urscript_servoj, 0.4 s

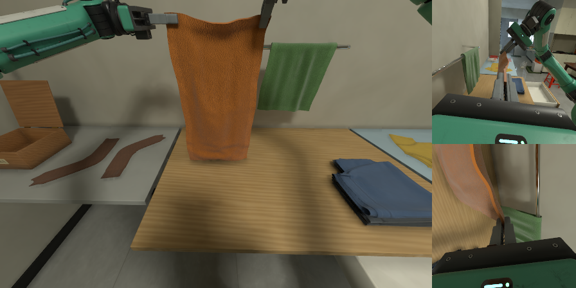R joints 132 22 -84 69 89 -96 -43, 664 -129 1323, 66 0 -75, 75 0 66, 3. L joints 127 36 -108 65 16 64 102, 663 117 1327, -1 -100 0, -99 1 -11, 3. Torso joints 460. Base. Head 0 34. Camera 144 1 1269, 82 0 -57, 0 -100 0
servoj([2.3112, 0.3897, -1.4670, 1.2078, 1.5454, -1.6834, -0.7493]) # right
rq_move(248) # right
servoj([2.2176, 0.6356, -1.8867, 1.1393, 0.2864, 1.1190, 1.7850]) # left
rq_move(247) # left
set_torso([0.460])
set_base([0.000, 0.000, 0.0000])
set_head([0.0016, 0.6001])

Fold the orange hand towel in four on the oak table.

servoj([2.3268, 0.4439, -1.4577, 1.3194, 1.6806, -1.7964, -0.6707]) # right
rq_move(246) # right
servoj([2.2780, 0.7627, -1.9176, 1.3952, 0.2776, 1.0045, 1.7355]) # left
rq_move(246) # left
set_torso([0.459])
set_head([0.0006, 0.6013])
